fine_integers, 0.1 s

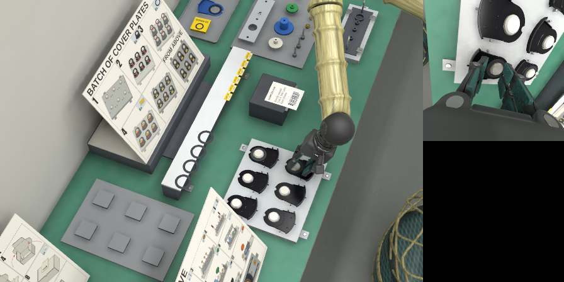R 604 -73 47, 31 -14 -94, 85 -39 34, 33. Base. Camera 828 912 1716, 2 -54 -84, -100 3 -4
60424,-7316,4667,23893,15296,2787,3301,0,0,0

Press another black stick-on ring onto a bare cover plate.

60556,-7364,4744,23890,15293,2772,3408,0,0,3
